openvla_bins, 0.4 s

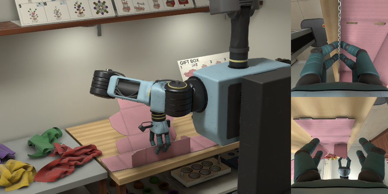R 279 160 1893, -58 81 -4, 44 27 -85, 94, tips 19 -56 131, 19 55 132, -19 55 132, -19 -55 132. L 61 219 1759, 5 96 29, -44 -24 87, 0, tips 19 6 130, 19 -6 130, -19 -7 130, -19 5 130. Base. Camera 827, -3 -95 -32

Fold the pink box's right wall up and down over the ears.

143 113 189 137 133 110 240 128 127 128 128 128 128 128 128 128 128 128 128 122 122 124 143 136 102 0 128 127 128 128 127 130 128 129 127 128 127 127 128 128 128
